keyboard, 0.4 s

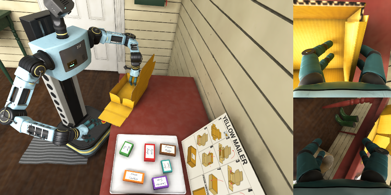R -252 849 572, 48 62 63, 37 -79 49, 95, tips 18 -56 131, 19 55 131, -19 56 131, -19 -55 131. L -26 789 973, 2 100 4, 38 -5 92, 43, tips 19 30 131, 19 -29 131, -19 -29 131, -19 30 131. Base. Camera 1594, 5 69 72, 100 -8 0

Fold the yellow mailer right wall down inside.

R> d3 f25 w3 z3 index 0 1 0 middle 0 2 0 ring 0 -1 0 L> a2 f1 s5 i1 z12 thumb 0 4 0 index 0 -4 0 middle 0 -4 0 ring 0 4 0
